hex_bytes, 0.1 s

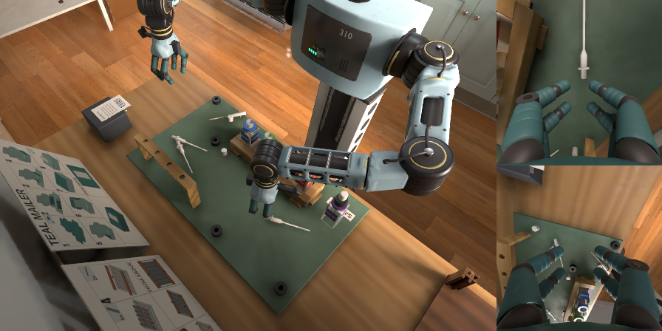R -235 634 784, 0 100 0, 51 0 86, 42, tips 18 -29 131, 19 29 131, -19 30 131, -19 -30 130. L 48 774 399, 1 100 1, -31 2 -95, 25, tips 18 21 131, 19 -20 130, -19 -20 130, -19 20 131. Base. Camera 1659, 0 83 56, 100 -1 0

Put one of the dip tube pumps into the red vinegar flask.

8008008008008008009F4800800800800800800800800800800800800800800800800800800C4F800800800800800800800800800800800800800800800
